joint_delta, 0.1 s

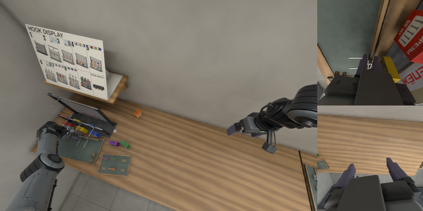R joints -34 127 24 125 -60 16 148, 391 -348 428, 0 0 -100, 0 -100 0, 94. L joints 29 29 51 24 -11 -74 37, 403 617 49, 3 -25 -97, 99 -13 7, 20. Torso joints 633. Head 4 62. Camera 224 4 948, 47 3 -88, 7 -100 0

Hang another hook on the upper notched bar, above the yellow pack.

L501500499498501502500480
